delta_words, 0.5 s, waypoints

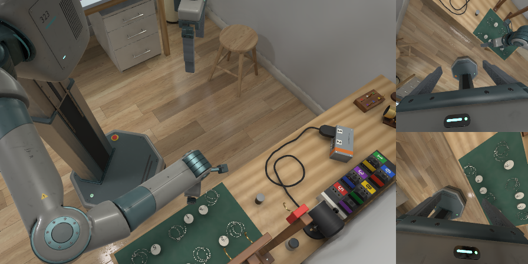R -27 919 352, -6 98 21, -5 21 -98, 128. L -11 529 585, 0 100 0, -19 0 -98, 128. Camera 1849, 0 86 52, 100 1 0

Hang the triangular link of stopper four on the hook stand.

R right 46 down 30 away 15 tipnear 12 ccw 10 tipright 5 L right 0 tipaway 0
